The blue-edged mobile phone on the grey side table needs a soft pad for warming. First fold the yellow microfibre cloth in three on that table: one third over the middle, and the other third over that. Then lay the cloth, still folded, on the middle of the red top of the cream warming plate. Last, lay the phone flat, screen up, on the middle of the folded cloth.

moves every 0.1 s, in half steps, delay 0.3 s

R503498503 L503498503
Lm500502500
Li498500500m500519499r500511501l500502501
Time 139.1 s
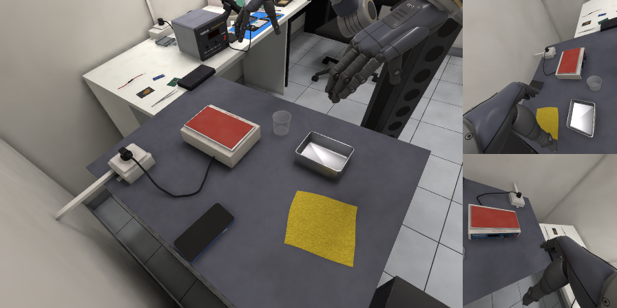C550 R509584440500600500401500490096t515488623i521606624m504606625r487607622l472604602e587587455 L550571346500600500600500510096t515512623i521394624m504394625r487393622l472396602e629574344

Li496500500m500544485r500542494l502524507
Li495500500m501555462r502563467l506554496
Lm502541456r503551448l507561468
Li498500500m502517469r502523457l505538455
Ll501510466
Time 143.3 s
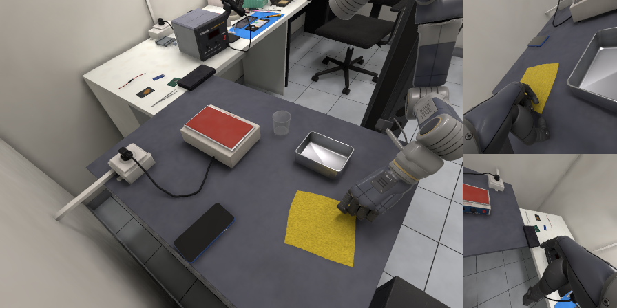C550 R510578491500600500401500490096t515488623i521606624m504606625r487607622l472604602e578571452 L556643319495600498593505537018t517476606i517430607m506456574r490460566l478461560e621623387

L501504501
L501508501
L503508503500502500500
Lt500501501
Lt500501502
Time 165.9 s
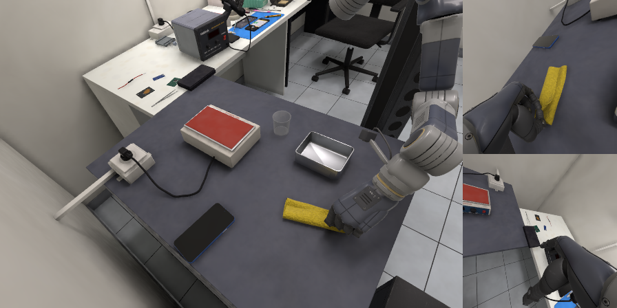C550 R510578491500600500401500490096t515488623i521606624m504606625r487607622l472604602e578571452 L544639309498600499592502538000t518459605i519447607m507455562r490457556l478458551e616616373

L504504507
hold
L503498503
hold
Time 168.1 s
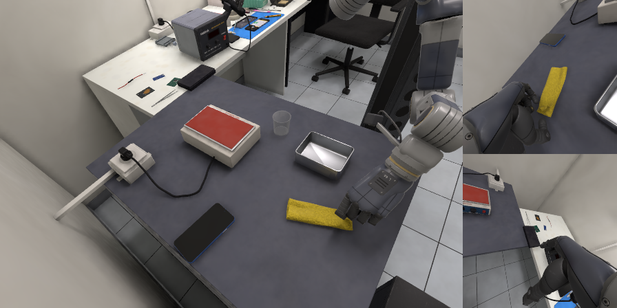C550 R510578491500600500401500490096t515488623i521606624m504606625r487607622l472604602e578571452 L551633314499600501585500553021t516478606i517428607m506456574r490460566l479461559e617619377

L466504500503468497500t500497500i500503500m501500500r500501500
L465506502503468497500t500498500i500502500r500501500
L465506502503468497500t500496499i500503499m500500498r500500498l500499498
L466506500501468499500t500500501i500501500m499500500r500499500l500500501
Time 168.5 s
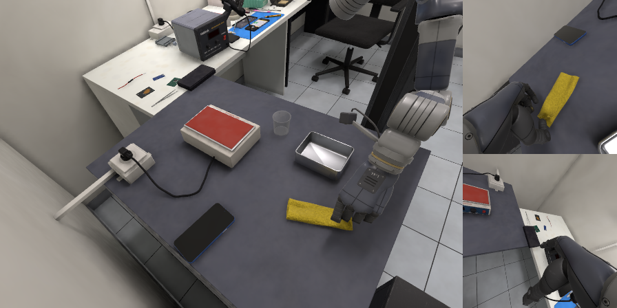C550 R510578491500600500401500490096t515488623i521606624m504606625r487607622l472604602e578571452 L545632313501600503569497572021t517478606i517428607m506456574r490460566l479461559e613617375

L466506500501466499500t500499500i500502500m500500499r500499500l501500500
L465506502503466497500t500499501i500502501m500500501r500500502l500500501
L467504502503470497500t500499500i500501500r500500501
L482502502501482499500t501497499i501504499m500500499r500500499l500500499
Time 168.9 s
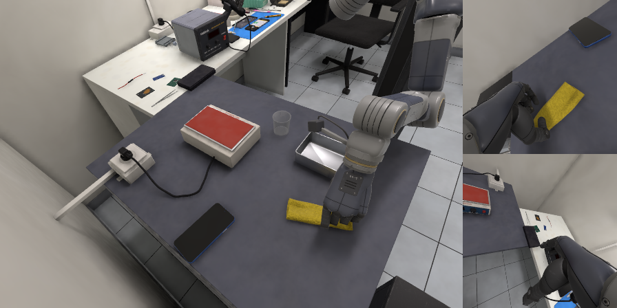C550 R510578491500600500401500490096t515488623i521606624m504606625r487607622l472604602e578571452 L537633313502600506549494587016t517475606i517431607m506456573r490460565l479461558e606616373

L496500501t501500500i500501500m500500501r499500500l501500500
Lt500498499i500503499m500500499r500500499
Lt499500500i500500501m500500501r500500501l500500501
L503500500t500499500i500502500
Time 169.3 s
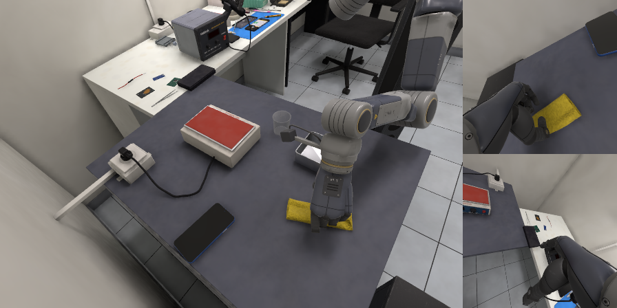C550 R510578491500600500401500490096t515488623i521606624m504606625r487607622l472604602e578571452 L530635313503600509530491595014t517474606i517433607m506456574r490460566l478461559e599612371

L504516499500496500500i500501500
L508530497500494500500t500501500i500499500
L507532499500496500500i500497500e510506504
L504526499499496501500
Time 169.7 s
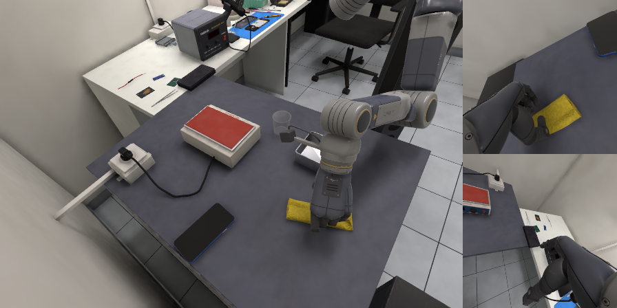C550 R510578491500600500401500490096t515488623i521606624m504606625r487607622l472604602e578571452 L530635313502600509529491595012t517472606i518435608m506457574r490460566l479461559e599612371

L503520500
L501516501500500500500
L501508504t500498500i500503500m500500499r500500499l500500499
L501502507t500496499i500504499m500500497r500500497l501500497
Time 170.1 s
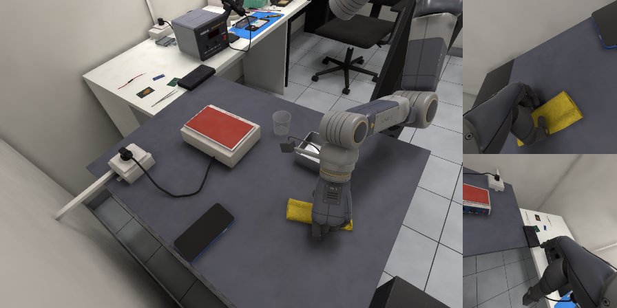C550 R510578491500600500401500490096t515488623i521606624m504606625r487607622l472604602e578571452 L531642312502600509526491596013t517473606i518433607m506457574r490460566l479461560e601614372

L503504508t501494499i501505499
L503502508t500497499m500500497r500500497l501499497
L503502508t500496499i500503500m500500497r500500497l501500498
Lt500497499i500503500m500500497l500500498
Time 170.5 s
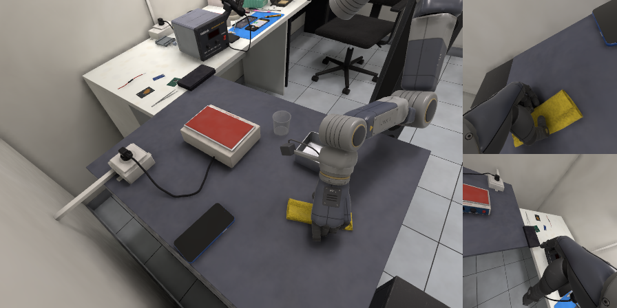C550 R510578491500600500401500490096t515488623i521606624m504606625r487607622l472604602e578571452 L531644312502600508526492596011t517472606i518435607m506457573r490460565l479461559e601615373

L504500507t501497499i500503500m500500497r500500497l500500498
L503500508t501497500i500503500m500500497l500500498
L503500508t500497500i500503500m500500497r500499497l500499498
Lt500497500i500503500m500500497r500499497l500499498
